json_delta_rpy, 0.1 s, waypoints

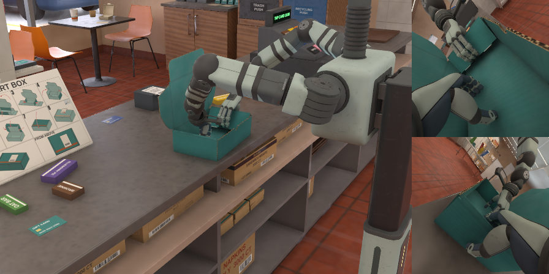R 533 -127 976, 0 15 -99, 0 99 15, 44, tips 13 16 104, 18 72 105, 3 73 105, -10 79 102. L 547 28 954, 1 0 -100, -35 94 -1, 50, tips 13 -7 104, 17 -70 105, 4 -70 105, -10 -71 102. Base. Camera -358 1345 1654, 52 -76 -39, -83 -56 -2

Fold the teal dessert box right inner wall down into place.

{"right": {"position": {"x": 1.1, "y": -1.7, "z": -4.0}, "rotation": {"roll": -4.0, "pitch": 0.0, "yaw": 0.0}, "grip": 0.45, "thumb": {"thumb_x": 0.0, "thumb_y": 4.0, "thumb_z": -0.1}, "index": {"index_x": 0.0, "index_y": -4.0, "index_z": 0.0}, "middle": {"middle_x": 0.0, "middle_y": -2.5, "middle_z": 0.0}, "ring": {"ring_x": -0.4, "ring_y": 0.8, "ring_z": 0.1}}, "left": {"position": {"x": -0.9, "y": 1.7, "z": -12.0}, "rotation": {"roll": -0.1, "pitch": 0.1, "yaw": -0.5}, "grip": 0.61, "thumb": {"thumb_x": -0.1, "thumb_y": -1.0, "thumb_z": 0.4}, "index": {"index_x": -0.1, "index_y": 0.6, "index_z": 0.4}, "middle": {"middle_x": 0.1, "middle_y": 1.3, "middle_z": 0.4}, "ring": {"ring_x": 0.0, "ring_y": -0.7, "ring_z": 0.0}}, "base": {"forward": 0.3, "left": -0.1, "turn_left": 0.0}}
